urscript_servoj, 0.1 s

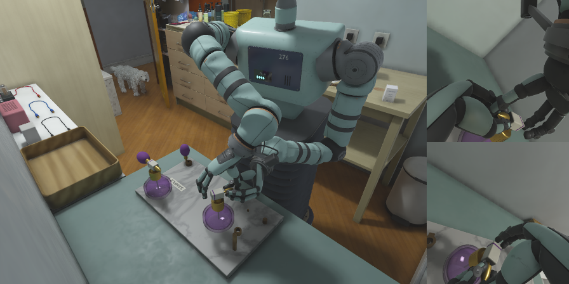R joints 119 6 -108 68 120 -98 157, 527 76 130, 0 0 -100, 74 -67 0, 69, tips 13 -2 104, 20 81 105, 5 80 105. L joints 6 0 -25 119 -32 -50 151, 509 89 124, 82 -57 0, -56 -80 21, 4, tips 13 -31 105, 20 -49 106, 5 -46 105. Torso joints 225. Base. Camera 897 349 591, -65 -51 -57, -59 81 -4
servoj([2.0796, 0.1051, -1.8930, 1.1808, 2.0886, -1.7138, 2.7320]) # right
rq_move(35) # right
set_thumb([0.013, -0.002, 0.104]) # right
set_index([0.020, 0.081, 0.105]) # right
set_middle([0.005, 0.080, 0.105]) # right
servoj([0.0970, 0.0042, -0.4405, 2.0687, -0.5523, -0.8685, 2.6399]) # left
rq_move(243) # left
set_thumb([0.013, -0.031, 0.105]) # left
set_index([0.020, -0.049, 0.106]) # left
set_middle([0.005, -0.046, 0.105]) # left
set_torso([0.225])
set_base([0.000, 0.000, 0.0000])

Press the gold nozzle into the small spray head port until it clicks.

servoj([2.0791, 0.1053, -1.8923, 1.1822, 2.0856, -1.7122, 2.7290]) # right
rq_move(32) # right
rq_move(255) # left
set_thumb([0.015, -0.039, 0.102]) # left
set_index([0.019, -0.042, 0.103]) # left
set_middle([0.005, -0.045, 0.105]) # left
